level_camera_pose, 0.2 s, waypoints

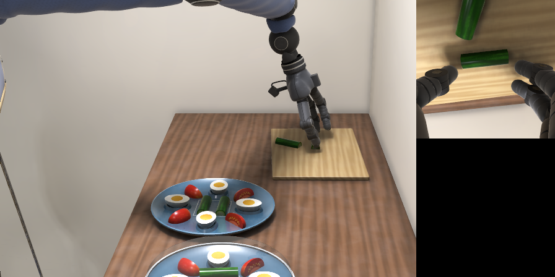R 269 630 1643, 34 94 -5, 30 -6 95, 77, tips 0 -50 177, 15 49 178, -15 49 178. Base. Camera 1529, -1 36 93, 100 3 0
R567657661534594495530494595077t500500500i500500500m500500500 B500500500

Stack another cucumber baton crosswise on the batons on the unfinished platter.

R567660661534594495530494595077
